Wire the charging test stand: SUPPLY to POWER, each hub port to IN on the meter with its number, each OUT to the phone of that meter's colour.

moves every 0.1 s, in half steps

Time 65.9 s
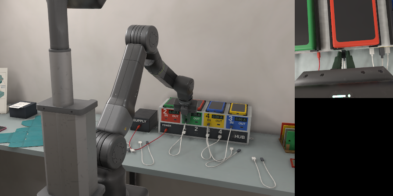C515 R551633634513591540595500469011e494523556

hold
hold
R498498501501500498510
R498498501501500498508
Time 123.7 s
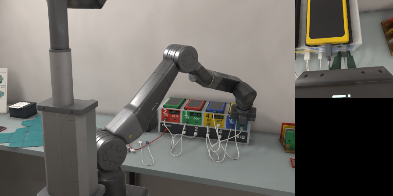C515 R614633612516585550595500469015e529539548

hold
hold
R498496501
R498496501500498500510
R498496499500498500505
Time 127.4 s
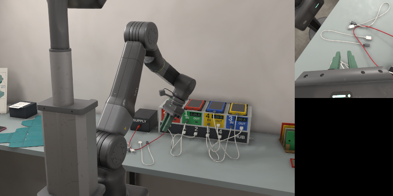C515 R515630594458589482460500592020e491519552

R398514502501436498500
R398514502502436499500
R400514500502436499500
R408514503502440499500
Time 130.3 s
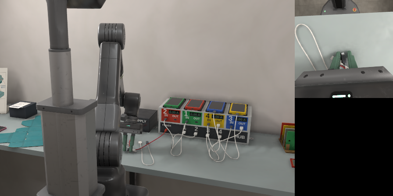C515 R478655592491594468404500527020e465522563

R503500518
R502500515
R502500509
hold
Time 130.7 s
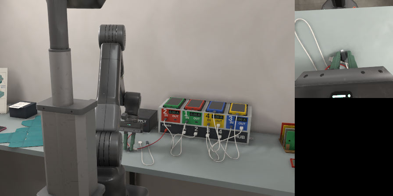C515 R478655595491594468404500527020e466523565

hold
R506498508
R510498517
R506500514
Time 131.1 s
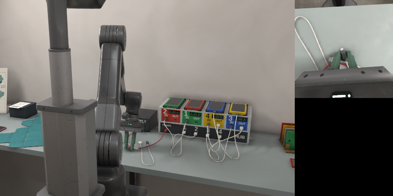C515 R480655597491594468404500527020e466524566

hold
hold
hold
hold
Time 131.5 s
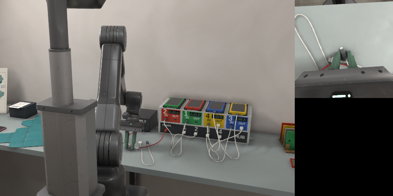C515 R480655598491594468404500527020e466524566

R501498498501500498480
hold
hold
hold
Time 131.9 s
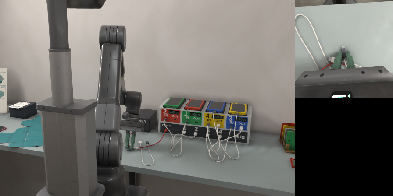C515 R480655598491594468404500527012e466524566

hold
hold
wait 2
R501484498499502502500
R499464498499506502500
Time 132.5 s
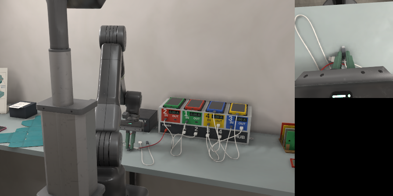C515 R480654598491594468404500527011e466524565

R499438498498514501500
R499418502496524501500
R499406510493540504500
R497402516488556507500
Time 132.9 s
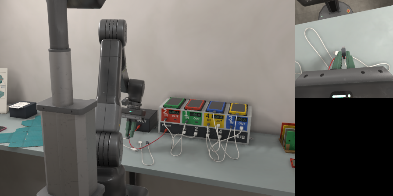C515 R479637599483593468411500545011e468517556

R498402520487564509500
R498402522489566509500
R496404522490568512500
R498406522492568512500
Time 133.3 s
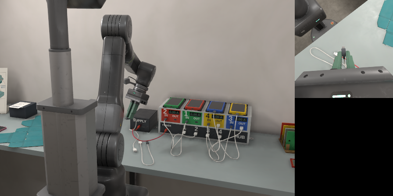C515 R479616604462589474443500582011e472513547

R499406525494566513500
R499404527496566515500
R498404529497566516500
R500404529498566514500
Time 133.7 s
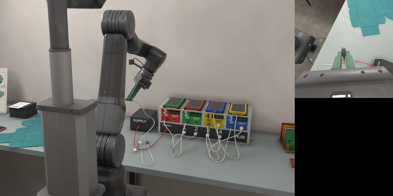C515 R479596610444583495490499600011e473509536

R502404530500568515500
R504404530502568513500
R504404530504566514500
R504404530507566512500
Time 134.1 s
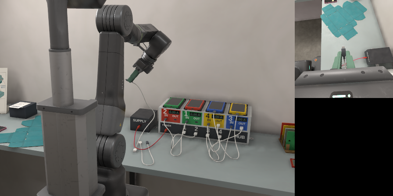C515 R480575617441577526540500592011e471505523

R508404531509568513500
R510404530509568511500
R510404530512566510500
R513404529512566508500
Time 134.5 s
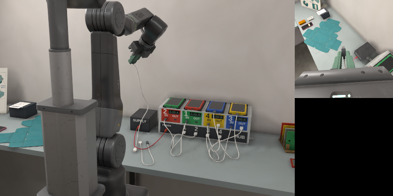C515 R482554624457569557579500561011e465503508

R515406527513568506500
R517406528513568506500
R517404528513568504500
R518406526514566502500
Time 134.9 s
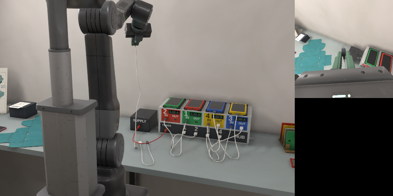C515 R486533630489562578599500514011e462503497

R517412521515562500500
R515420519515556498500
R511440513511542497500
R506462508507528498500
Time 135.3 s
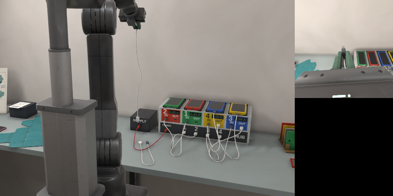C515 R488516634522554581597499474011e463503498

R505484504
R504496501500504500500
hold
hold
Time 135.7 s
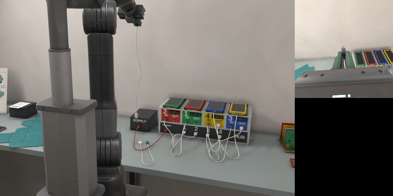C515 R489514635527553580595499468011e463503499

hold
hold
hold
R500502500
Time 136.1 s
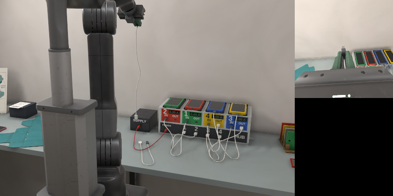C515 R489514635527553580595499468011e463503499

hold
hold
hold
hold
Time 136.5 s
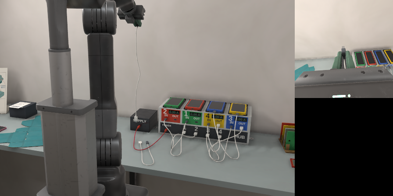C515 R489514635527553580595499468011e463503499

hold
hold
hold
hold
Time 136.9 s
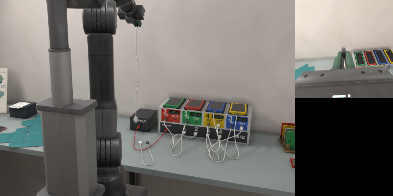C515 R489514635527553580595499468011e463503499

hold
hold
hold
hold
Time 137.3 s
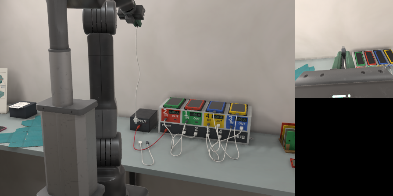C515 R489514635527553580595499468011e463503499

hold
hold
hold
hold
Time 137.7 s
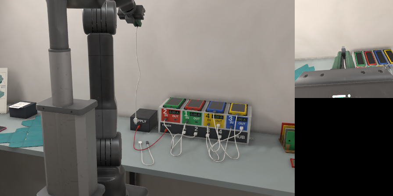C515 R489514635527553580595499468011e463503499

hold
hold
hold
hold
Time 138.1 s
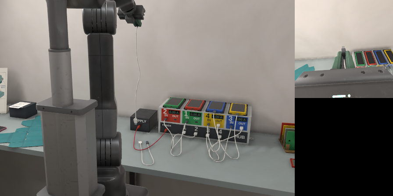C515 R489514635527553580595499468011e463503499

hold
hold
hold
hold
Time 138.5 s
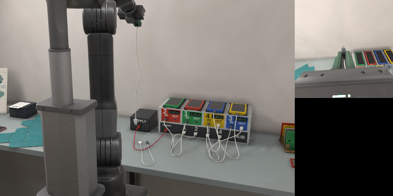C515 R489514635527553580595499468011e463503499

hold
hold
hold
hold
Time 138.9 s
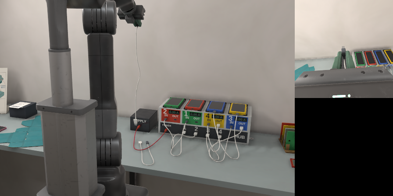C515 R489514635527553580595499468011e463503499

hold
hold
hold
hold
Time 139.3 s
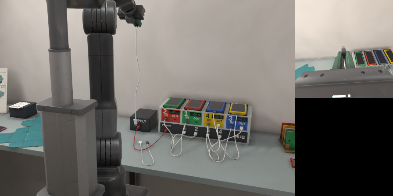C515 R489514635527553580595499468011e463503499

hold
hold
hold
hold
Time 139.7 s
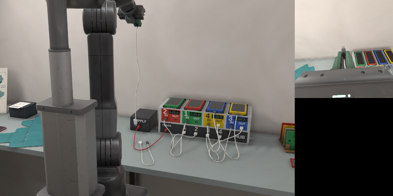C515 R489514635527553580595499468011e463503499

hold
hold
hold
hold
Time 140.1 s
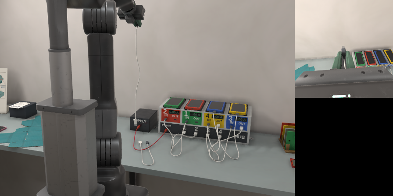C515 R489514635527553580595499468011e463503499

hold
R487506502
R471514506498500501500
R451526511493500502500
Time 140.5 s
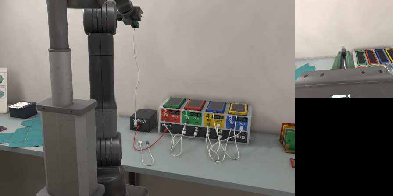C515 R485516636527554580595499468011e463503500

R435536517491500504500
R419544522491500504500
R410550522491500504500
R413562512488500505500
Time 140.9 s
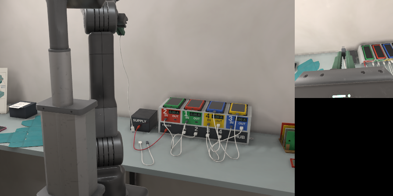C515 R467527641526561575595499468011e462503506

R425574501488500505500
R442586485488500505500
R458594471488498505500
R476598460488498505500
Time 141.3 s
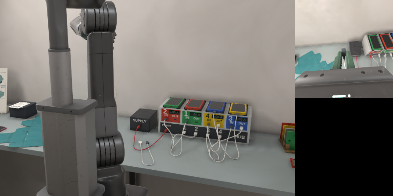C515 R456543638524567570595500468011e461503507

R492598454488500505500
R507598454486500504500
R524596459486500504500
R548590472486500504500
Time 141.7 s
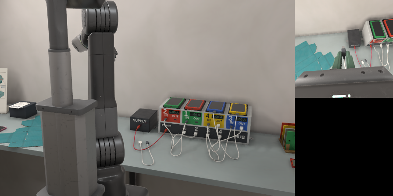C515 R458567628521575563595500468011e462503504

R568578482486500504500
R583564493488502505500
R594552500489502503500
R597548503489500503500
